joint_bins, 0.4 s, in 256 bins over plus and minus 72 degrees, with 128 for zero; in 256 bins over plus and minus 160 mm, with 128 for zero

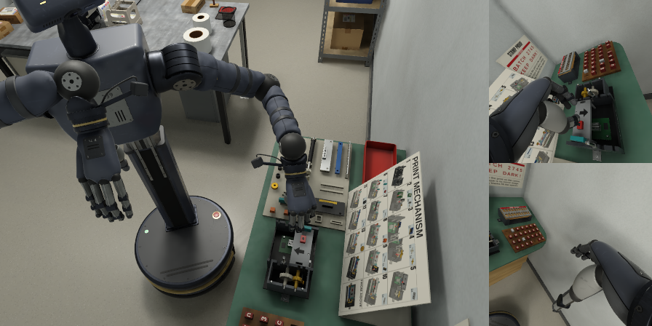R joints 121 8 -85 103 85 -96 95, 434 73 476, 0 0 -100, 100 0 0, 96, tips 15 -12 123, 21 106 124, 4 106 125, -13 107 122, -28 104 102. L joints -26 49 27 117 57 -52 1, 438 439 159, 18 -7 -98, -98 6 -19, 18, tips 16 -30 124, 23 -63 126, 6 -63 125, -10 -41 66, -21 -39 60. Torso joints 831. Base. Camera 861 269 1020, -61 7 -79, 22 97 -8

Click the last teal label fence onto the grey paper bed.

128 128 128 128 128 128 128 255 128 128 128 128 128 128 128 128 128 128 128 128 128 128 128 113 117 156 134 152 107 93 47 128 128 128 128 128 128 128 128 128 128 128 128 128 128 128 130 128 128 128
